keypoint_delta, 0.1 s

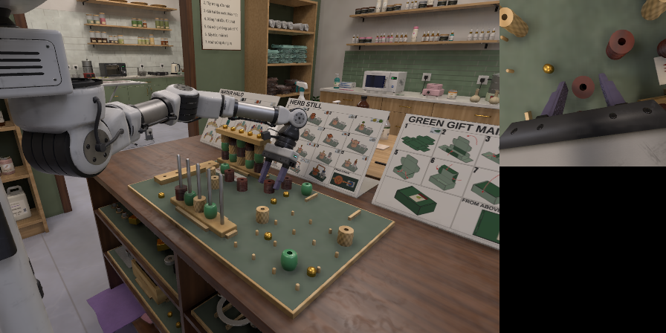R 66 383 851, -37 86 -34, -69 -1 73, 56. Base. Camera 431, 0 36 93, 100 -1 0

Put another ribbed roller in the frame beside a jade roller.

R500505500477500525522500477 B500500500
